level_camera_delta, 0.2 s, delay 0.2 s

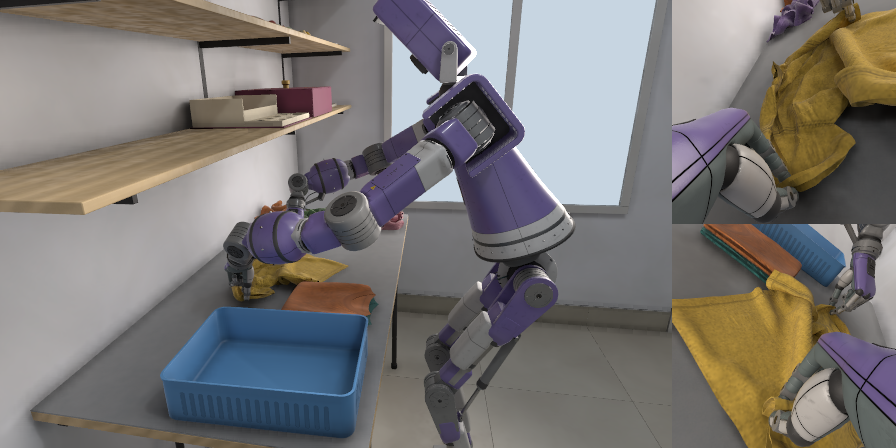R -148 540 1352, 0 100 0, -20 0 -98, 0, tips 16 39 123, 18 55 124, 7 45 63, -10 43 56. L -262 546 1046, 0 100 0, 43 0 -91, 0, tips 16 -39 123, 17 -55 124, 7 -45 63, -10 -43 56. Base. Camera 569, -1 32 95, 100 3 0

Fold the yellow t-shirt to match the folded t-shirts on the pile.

R500464518t500512495i501487495m500500500r500499500 L500460507t501488496i502513495m500501501r500501501 B500500500
